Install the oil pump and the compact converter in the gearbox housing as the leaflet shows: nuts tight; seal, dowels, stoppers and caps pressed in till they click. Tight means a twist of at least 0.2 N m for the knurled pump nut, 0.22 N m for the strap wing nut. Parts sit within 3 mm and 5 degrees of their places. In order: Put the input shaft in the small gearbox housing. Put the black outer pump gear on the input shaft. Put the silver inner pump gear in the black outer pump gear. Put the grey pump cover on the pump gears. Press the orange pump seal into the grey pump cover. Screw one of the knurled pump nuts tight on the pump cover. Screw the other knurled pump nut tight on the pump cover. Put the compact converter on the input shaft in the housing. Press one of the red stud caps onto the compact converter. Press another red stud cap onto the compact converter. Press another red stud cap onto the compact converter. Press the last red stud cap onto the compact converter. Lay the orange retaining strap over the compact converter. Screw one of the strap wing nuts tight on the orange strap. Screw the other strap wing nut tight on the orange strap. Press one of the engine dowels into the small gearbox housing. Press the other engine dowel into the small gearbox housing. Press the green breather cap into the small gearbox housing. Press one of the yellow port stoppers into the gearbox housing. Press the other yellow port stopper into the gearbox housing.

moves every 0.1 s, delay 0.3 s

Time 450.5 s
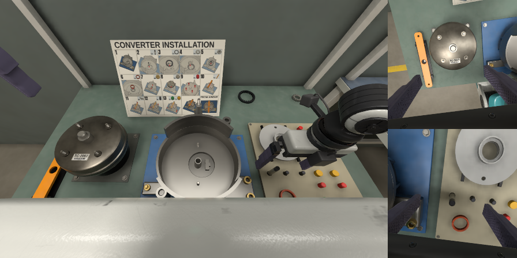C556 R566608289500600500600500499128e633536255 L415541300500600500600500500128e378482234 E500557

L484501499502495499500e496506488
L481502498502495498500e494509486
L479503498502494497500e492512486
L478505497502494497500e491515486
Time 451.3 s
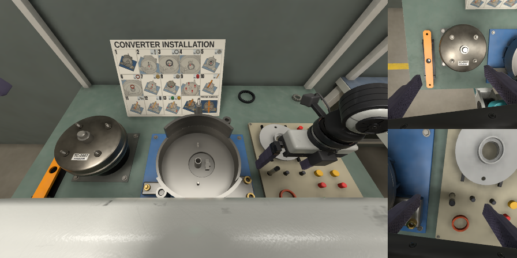C556 R566608289500600500600500498128e633536255 L401542298506600506599493514128e373490226 E500557

L482518497501496496500e490526492
L485520499500497495500e490528495
L488522501500497495500e491528499
L491523503500498496500e492527502
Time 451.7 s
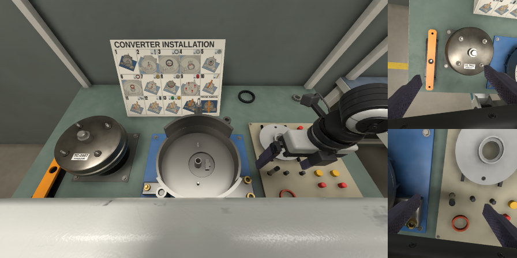C556 R566608289500600500600500498128e633536255 L391548297513599510596485523128e368500220 E500557

L495524504499500496500e493526506
L499524507499502497500e493528511
L501523510499503498500e494526515
L504522511498504499500e495521517
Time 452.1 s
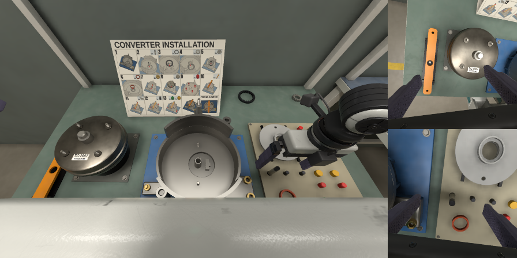C556 R566608289500600500600500498128e633536255 L386558298520597511594477526128e364513219 E500557

L506520512498504500500e496518519
L507517513499505501500e497514520
L507515513499506502500e498511521
L507513514499506503500
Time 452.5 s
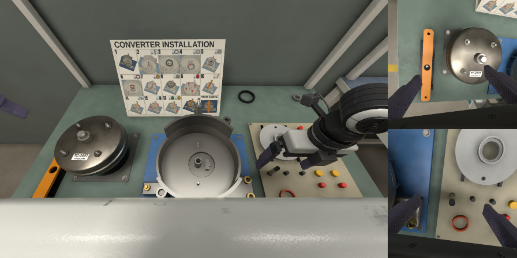C556 R566608289500600500600500499128e633536255 L387568302524597507594475522128e362524225 E500557

L506510514499506504500
L505507513499506505500e502504522
L504505513499506506500
L502504512500505507500
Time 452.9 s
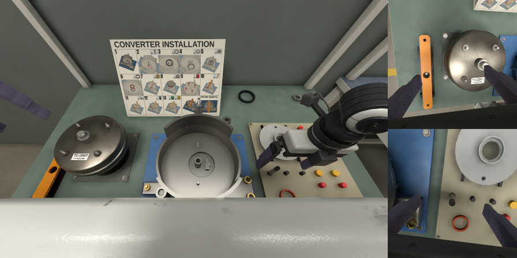C556 R566607289500600500600500498128e633536255 L390574308521598503597479513128e361529234 E500557

L500502510500504507500
L500500509500504506500
L499499509500504505500
L498498507500503505500
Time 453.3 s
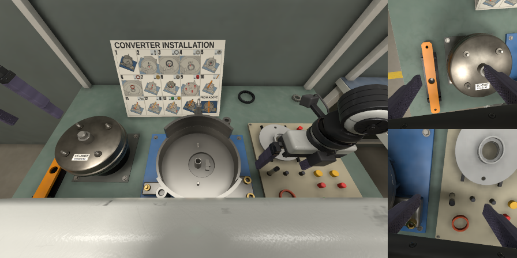C556 R566608289500600500600500499128e633536255 L392577314512599501599488505128e362532244 E500557

L498498505500502505500
L498499504500501504500
L498499503500501503500
L499499502
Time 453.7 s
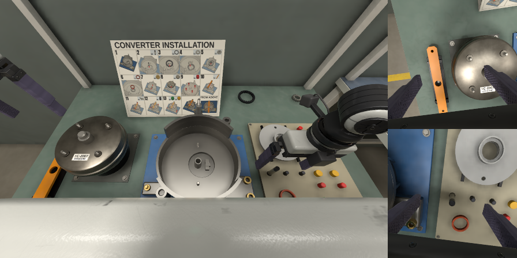C556 R566608289500600500600500499128e633536255 L391577317504600500600496500128e364533250 E500557

hold
hold
R500510499500500500460
R500519498500500500460
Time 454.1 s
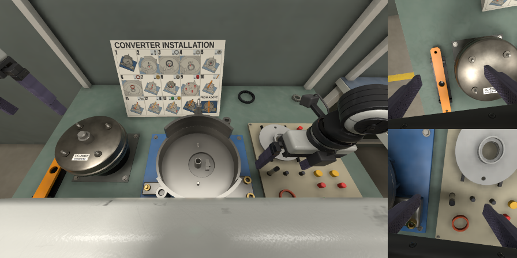C556 R566608289500600500600500499128e633536255 L391576319500600500600500499128e364533252 E500557

R500518498500500500460
R500512499
R500506499500500500460
R500502500500500500460
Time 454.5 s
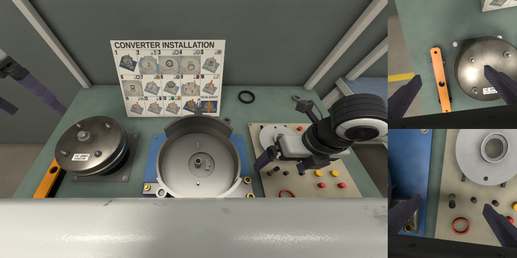C556 R566613289500600500600500499117e633537255 L391576319500600500600500499128e364533252 E500557

R500500500500500500460
R500500500500500500460
R500500500500500500462
hold
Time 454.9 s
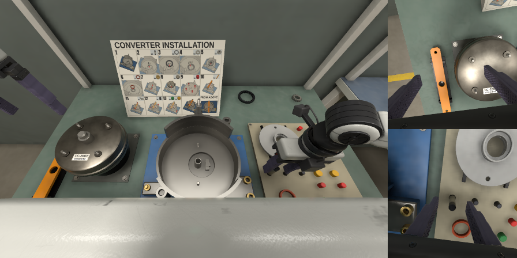C556 R566616289500600500600500498045e633538255 L391576319500600500600500499128e364533252 E500557

hold
R500498500
R500489500
R500478501
R498468500
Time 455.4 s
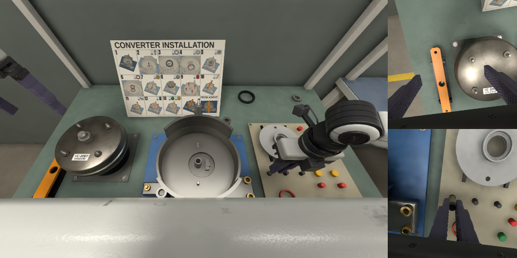C556 R566616289500600500600500498013e633538255 L391576319500600500600500499128e364533252 E500557

R494461500
R484460501
R474463502
R464469502e478489546 Le500500501
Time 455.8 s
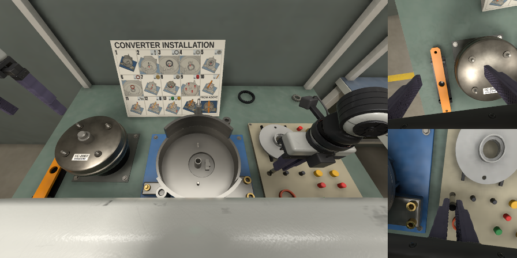C556 R566607289500600500600500498013e633536255 L391576319500600500600500499128e364533252 E500557

R458475502
R455480503
R453485503
R451491503
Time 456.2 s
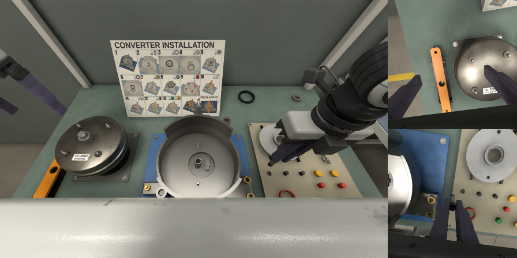C556 R555590289500600500600500498013e627532269 L391576319500600500600500499128e364534252 E500557

R450496503
R450500503
R451503503e454495525
R453506503 Le500500500
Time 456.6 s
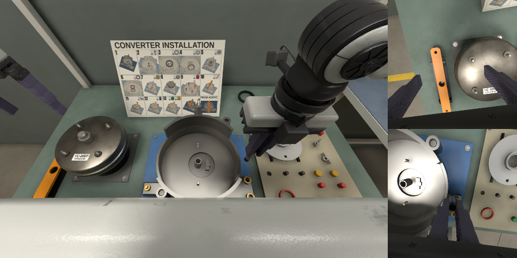C556 R534584291501600500600499498013e608528291 L391576319500600500600500499128e364534252 E500557

R456508503
R468511502
R480511501
R491506501
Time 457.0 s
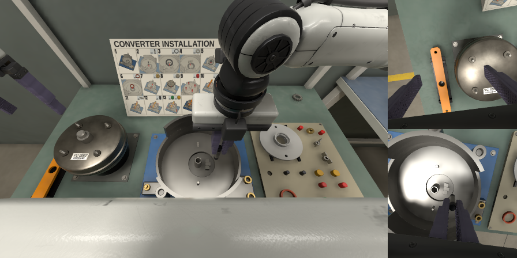C556 R513584292501600500600499498013e586525304 L391576318500600500600500499128e364533253 E500557

R498502501500499501500
hold
hold
R500506500
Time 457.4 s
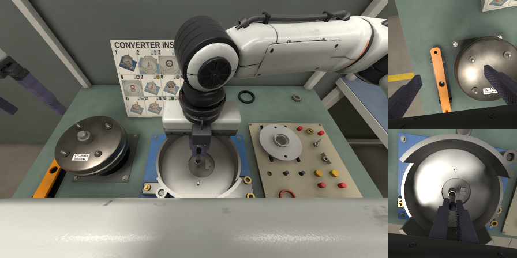C556 R503589293500600500600500498013e576527307 L391576318500600500600500499128e364533252 E500557

R500513500
R500516500
R501517500
R500519500
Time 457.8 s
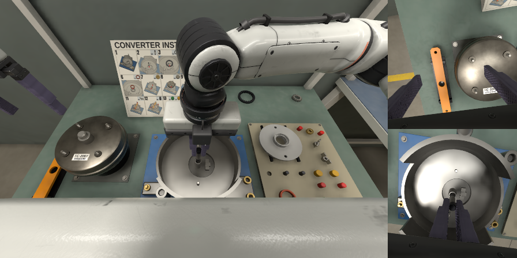C556 R503590293500600500600500499013e577528307 L391576319500600500600500499128e364533252 E500557

R500521500
R500519500
R500515500
R500508500
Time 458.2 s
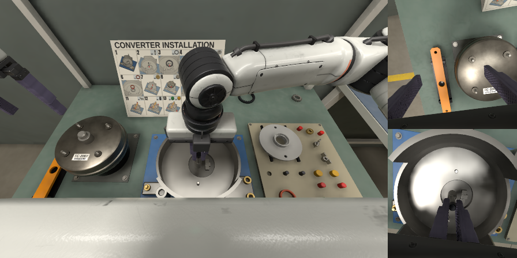C556 R503598293500600500600500499013e577532307 L391576319500600500600500499128e364533252 E500557

hold
hold
R500501500500500500511
hold
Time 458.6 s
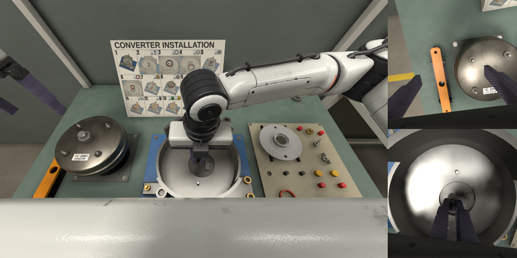C556 R503604293500600500600500499013e577536306 L391576319500600500600500499128e364533252 E500557

hold
hold
hold
hold
R500492500
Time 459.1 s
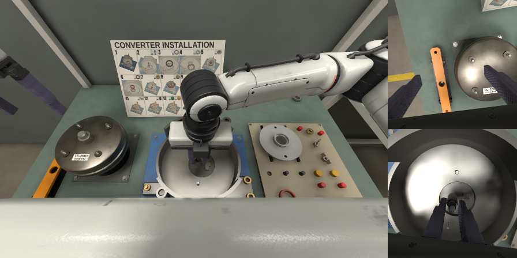C556 R503605293500600500600500499024e577536306 L391576318500600500600500499128e364533252 E500557

R500479500
R502467502
R505458506501500500500
R510457515501500500540
R517462526501500500540
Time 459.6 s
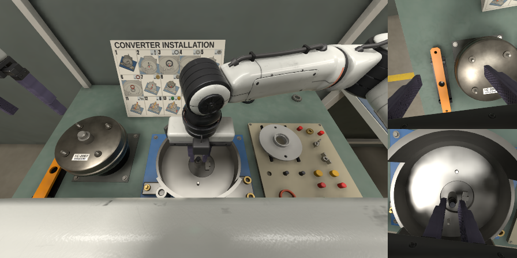C556 R503598293500600500600500499024e577534306 L391576319500600500600500499128e364533252 E500557

R524470535501500500540
R528479540502500499540
R530486543503500499540
R530492545503500500540
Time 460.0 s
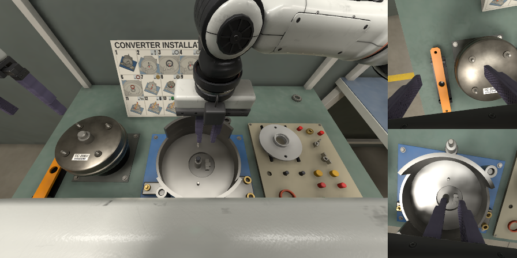C556 R509580302499600502600501499026e582525305 L391576319500600500600500499128e364533252 E500557

R531499546503500500525
R531506545503500499500e516503492
R530512544503500499500e514505493
R529515544503501499500e510508495
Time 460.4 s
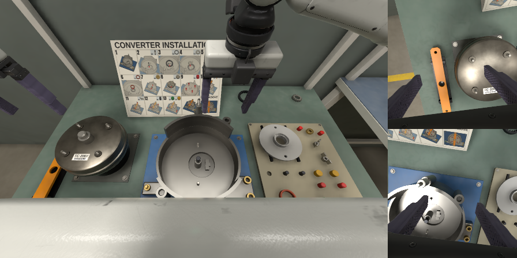C556 R522575321499600505600501500102e593523301 L391576319500600500600500499128e364533252 E500557

R529518544503501500500e509508495
R529520543503500500500
R528522542503500500500
R527523542504500500500
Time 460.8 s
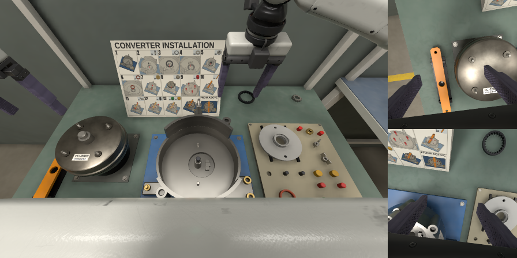C556 R536580341500600508600500499102e599526298 L391576318500600500600500499128e364533252 E500557

R527525541
R527527540503500499500
R526529540504500499500
R524531539e488510505
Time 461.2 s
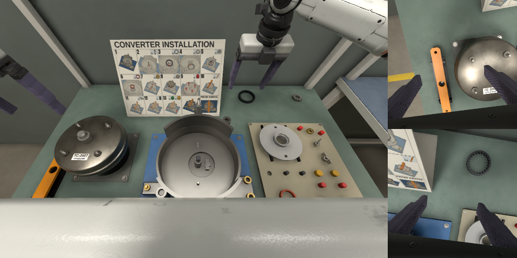C556 R549589359499599512600501499102e600530297 L391576319500600500600500499128e364533253 E500557

R522534536503500500500
R520538532503500500500
R515537525503501499500
R508532515
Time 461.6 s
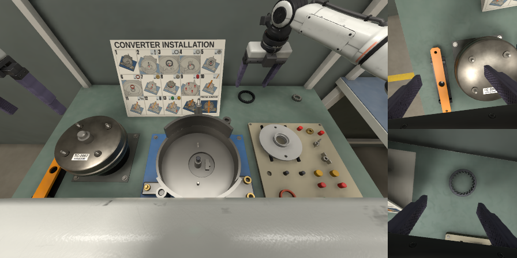C556 R560603376500599514600500500102e596535299 L391576319500600500600500499128e364534252 E500557

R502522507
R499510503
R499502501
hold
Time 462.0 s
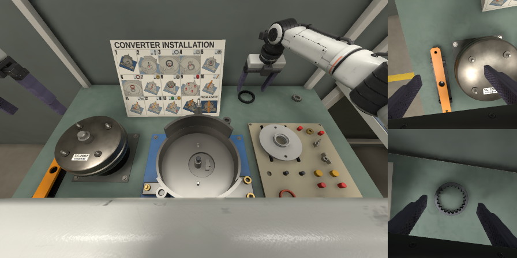C556 R567618385500599516600500499102e588542302 L391576318500600500600500499128e364533252 E500557

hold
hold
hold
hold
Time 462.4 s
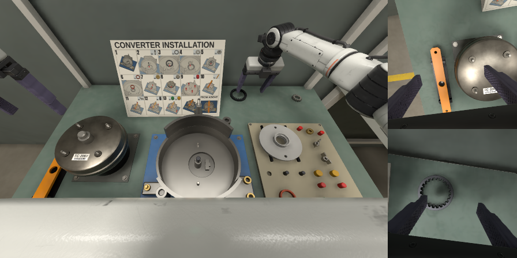C556 R567619385501599517600500499102e587543302 L391576319500600500600500499128e364533252 E500557

R488500505503500501500
R478499511505500500500
R475499512506500500500
R478499511506500500500
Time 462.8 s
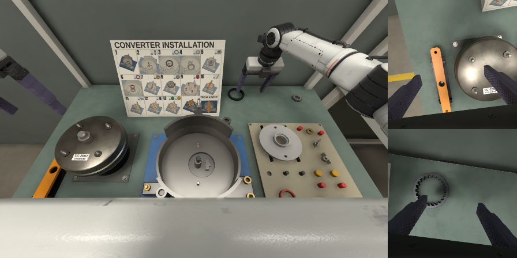C556 R566619386500598518600500499102e587543302 L391576319500600500600500499128e364533252 E500557

R488500506
R496500502
hold
hold
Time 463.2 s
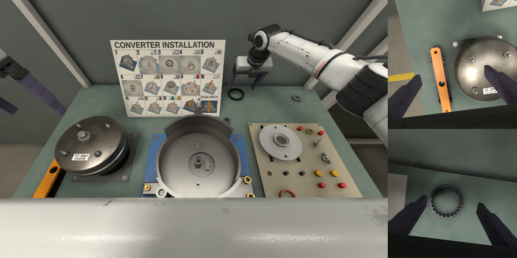C556 R556619390500597526600500499102e584544303 L391576319500600500600500499128e364533252 E500557

R496500502
R493500504
R494500503
hold
hold
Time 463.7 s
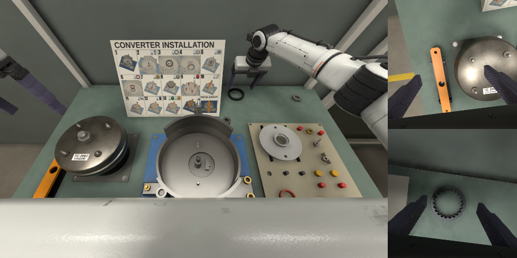C556 R555619391500597526600500499102e582544304 L391576319500600500600500499128e364533253 E500557

hold
R501511500
R501522500e495506500
R500522500e494506500
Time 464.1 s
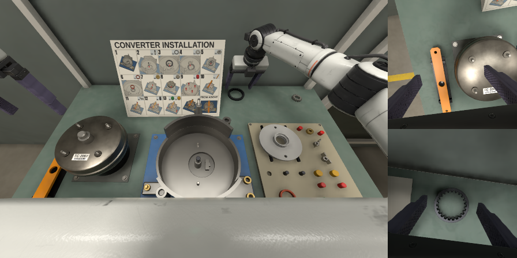C556 R554619392500597526600500499102e580544305 L391576319500600500600500499128e364533252 E500557

R499514500
R499508499
hold
hold
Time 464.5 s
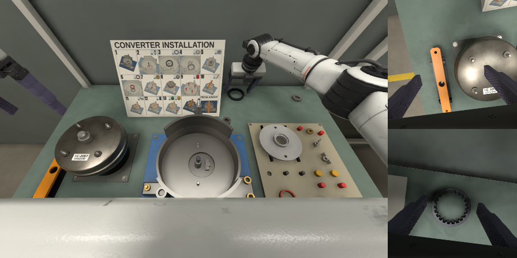C556 R554627392500597526600500499102e578547304 L391576319500600500600500499128e364533252 E500557

R501499500500500500471
hold
R500500501
hold
hold
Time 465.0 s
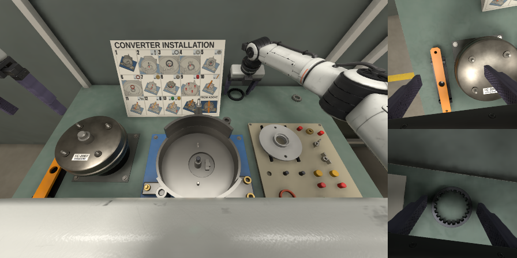C556 R554628391500597526600500499102e578548304 L391576319500600500600500499128e364533252 E500557

hold
R500498500
R500487500
R500473500
R498459496
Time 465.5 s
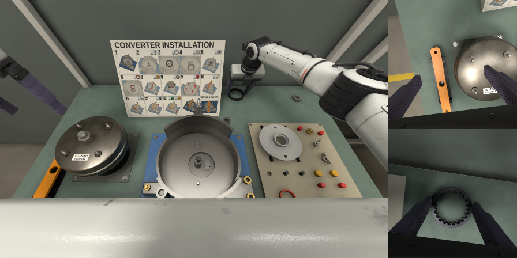C556 R554628392500597526600500499083e577548304 L391576319500600500600500499128e364533252 E500557

R496451491
R494449486500501500500
R490451481
R487455475499502500500e517477494
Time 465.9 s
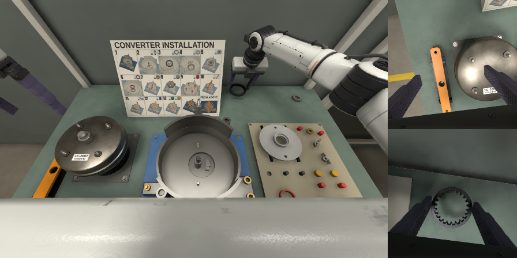C556 R553617391500596526600500499083e581543304 L391576318500600500600500499128e364533252 E500557

R486458471499503500500e515478495
R484462466499503500500e513480494
R482466463499502501500
R480471459499502501500
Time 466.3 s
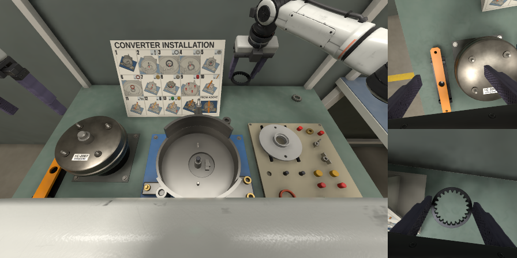C556 R549596383501596527600500497083e590533302 L391576319500600500600500499128e364533252 E500557

R479475457499503500500
R478480455499504500500
R477482454499504500500
R477485453499503500500
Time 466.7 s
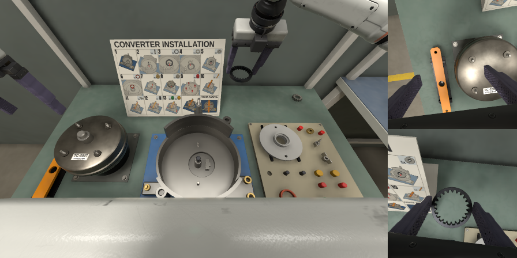C556 R542580367502596527600500493083e596525299 L391576318500600500600500499128e364533253 E500557

R476488453498503500500e494488502
R476491452498504500500
R476494451499504500500
R476498452499503501500e487488504
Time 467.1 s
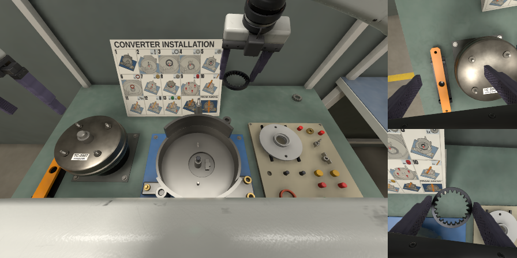C556 R532572347503596527599500487083e597522298 L391576319500600500600500499128e364533253 E500557

R476501452499503501500e484480503
R476508452499503500500e479486506
R477515453499503500500
R479522456499503500500
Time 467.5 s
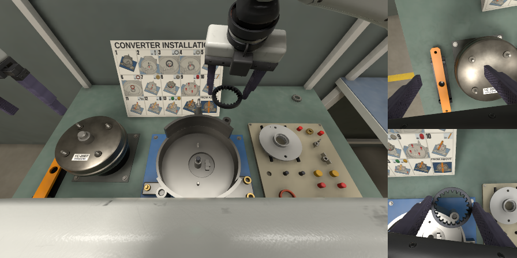C556 R522569326505596526598500482083e592517300 L391576318500600500600500499128e364533252 E500557

R481528460499503500500
R483535467499503500500
R487541475
R493546485
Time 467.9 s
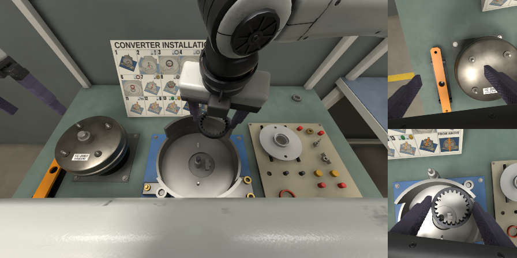C556 R512576306506596526597500477083e581514304 L391576318500600500600500499128e364533252 E500557

R498547494499500501500
R500539499
R500528500e500514501
R500514500e498504500
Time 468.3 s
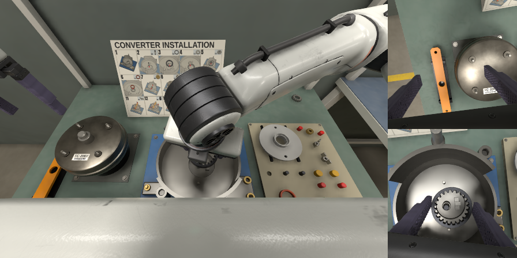C556 R506594295508596526597499474083e570522307 L391576319500600500600500499128e364533252 E500557

hold
hold
hold
R500505500
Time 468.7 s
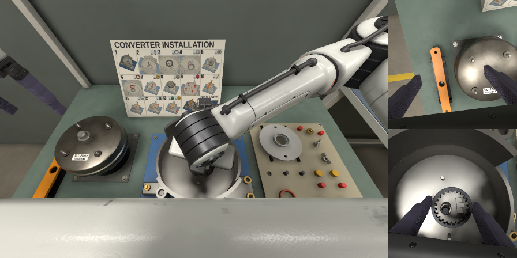C556 R506607294507597525597500474083e569529308 L391576319500600500600500499128e364533252 E500557

R500511499500499500500
R500511499
R500508500
R500504500
